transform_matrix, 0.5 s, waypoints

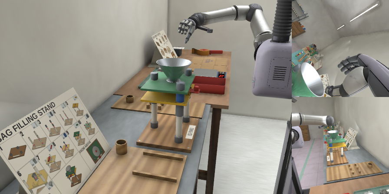R 428 -72 419, 19 70 -69, 2 70 71, 50, tips 13 8 104, 17 71 105, 3 70 105, -10 71 102. Base. Camera 213 1151 617, 29 -88 -37, -95 -31 -1
matrix: -0.981 0.018 0.191 0.428 0.149 0.701 0.698 -0.072 -0.121 0.713 -0.690 0.419; gripper: 0.050; thumb: 0.013 0.008 0.104; index: 0.017 0.071 0.105; middle: 0.003 0.070 0.105; ring: -0.010 0.071 0.102
base: 0.000 0.000 0.000

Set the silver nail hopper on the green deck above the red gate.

matrix: -0.982 0.018 0.190 0.428 0.148 0.701 0.698 -0.073 -0.121 0.713 -0.691 0.420
